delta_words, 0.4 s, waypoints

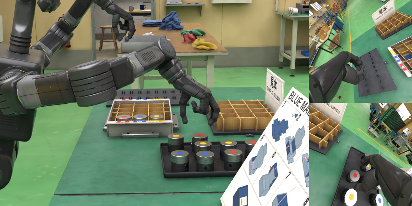R 120 399 1307, 2 100 0, 98 -2 -19, 59, tips 15 10 124, 24 83 125, 6 84 126, -10 40 66, -21 39 59. L -126 229 1873, 0 100 0, -99 0 -17, 13, tips 15 -32 124, 23 -61 125, 6 -61 125, -10 -40 65, -21 -39 60. Base. Camera 486, 0 26 97, 100 2 0

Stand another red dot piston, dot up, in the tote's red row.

R right 5 down 14 near 7 cw 2 open 1t500500500i500500500m500500500r500500500l500500500 L right 0t500499500i500500500m500500500r500500501l500500499 B500500500
